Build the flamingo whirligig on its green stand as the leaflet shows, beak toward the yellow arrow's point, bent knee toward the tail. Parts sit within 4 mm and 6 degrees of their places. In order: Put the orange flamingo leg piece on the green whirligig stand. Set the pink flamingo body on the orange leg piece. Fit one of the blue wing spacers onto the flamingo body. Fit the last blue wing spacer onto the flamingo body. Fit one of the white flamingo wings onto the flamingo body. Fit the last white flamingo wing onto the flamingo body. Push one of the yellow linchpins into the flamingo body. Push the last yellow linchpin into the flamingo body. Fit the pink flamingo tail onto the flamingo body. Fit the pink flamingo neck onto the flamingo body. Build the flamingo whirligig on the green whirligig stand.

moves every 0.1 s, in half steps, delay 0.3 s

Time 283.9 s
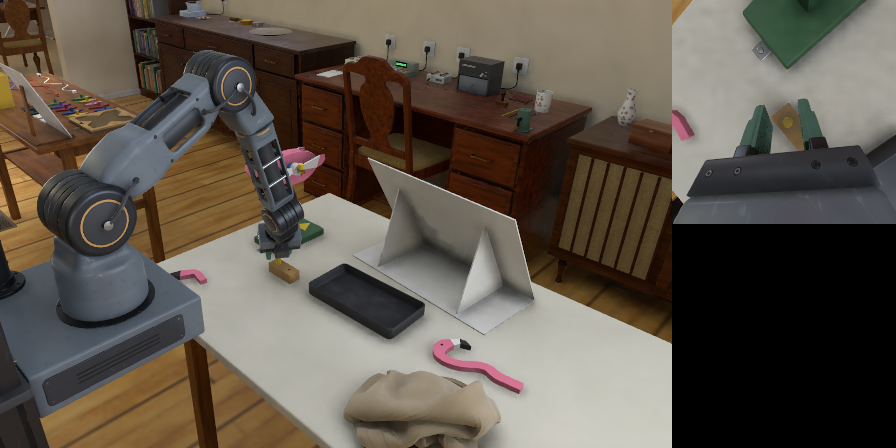C528 R467680547486581557597500524035e451561493

hold
hold
R499500498500500500465
hold
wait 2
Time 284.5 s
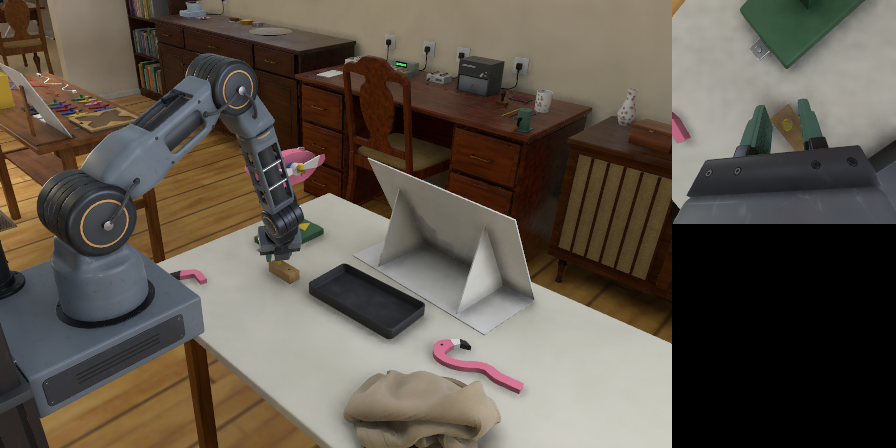C528 R467681547486581557597500524035e452563494

hold
hold
hold
hold
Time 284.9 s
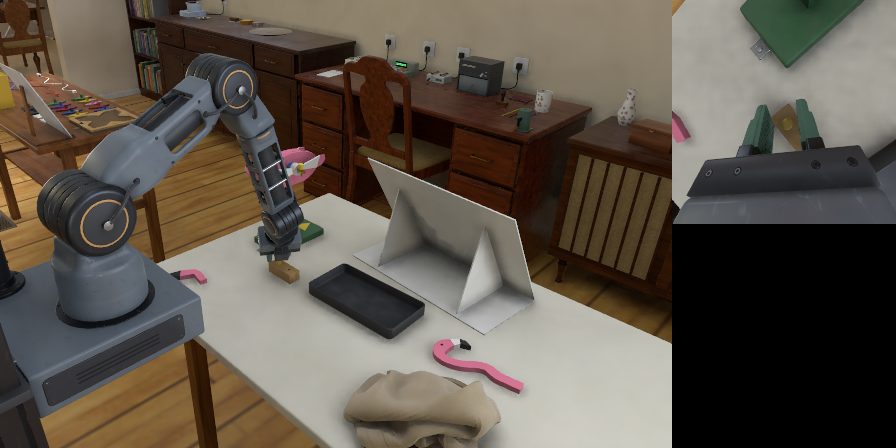C528 R467681547486581557597500524026e452562494

R500494500
R500482500
R500468500
R500456500
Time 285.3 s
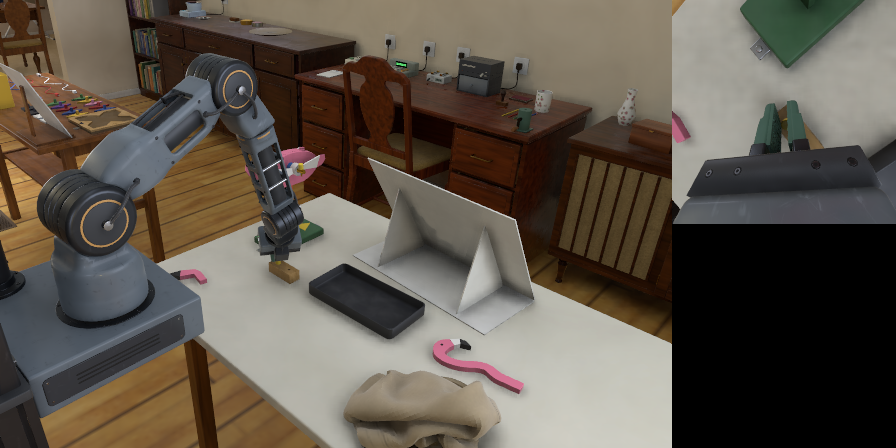C528 R467681547486581557597500524012e452562494

R500458500
R500472500
R501486502
hold
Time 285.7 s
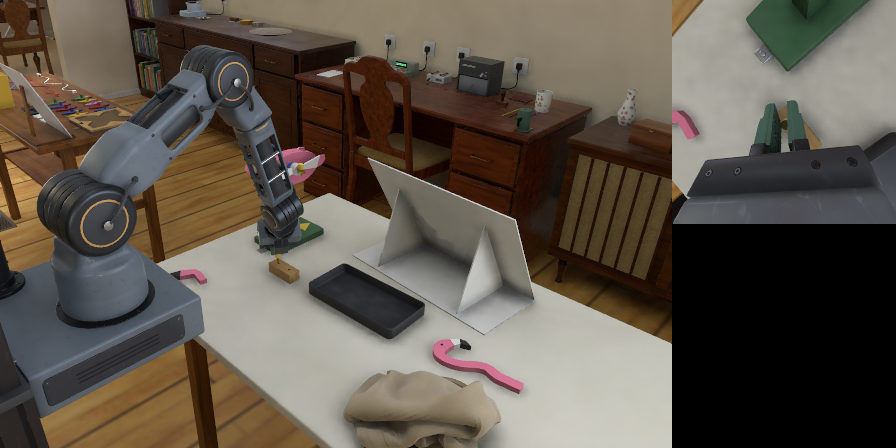C528 R467675547486581557597500524012e450558492

hold
hold
R505484502502498499500
R511464507504496501500
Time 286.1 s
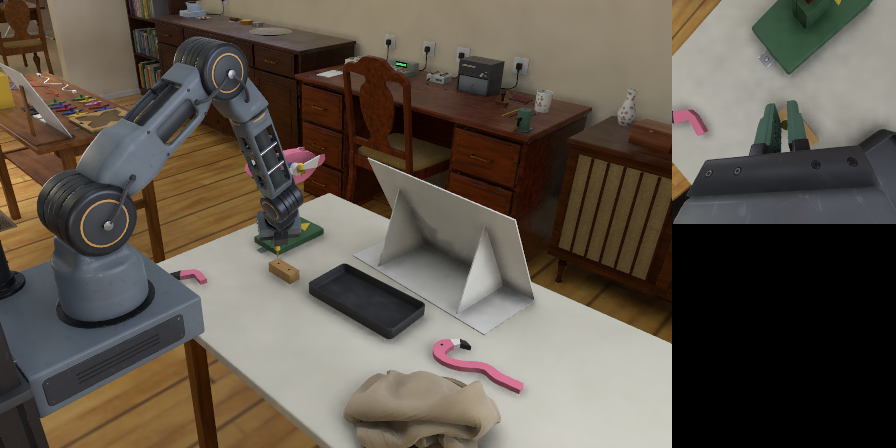C528 R467671547486581557597500524012e449555490

R519442512508492499500
R523426517511488500500
R523412522513486500500
R522406524513484500500
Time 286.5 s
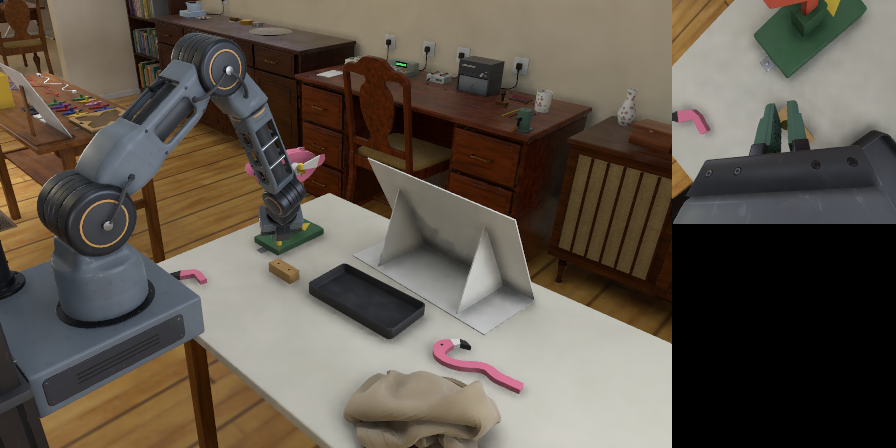C528 R469666548485580558597500525012e448553489

R520404531511484500500
R517406534508484499500
R512406540508484499500
R507410544506484500500
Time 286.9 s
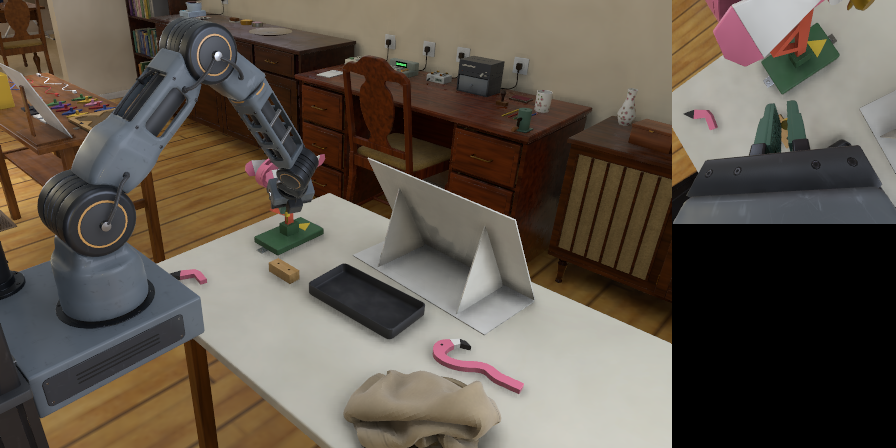C528 R473647552479575563593496535012e446546483

R504414552504482499500
R498418558501482497500
R488426568499482498500
R479438576497482499500
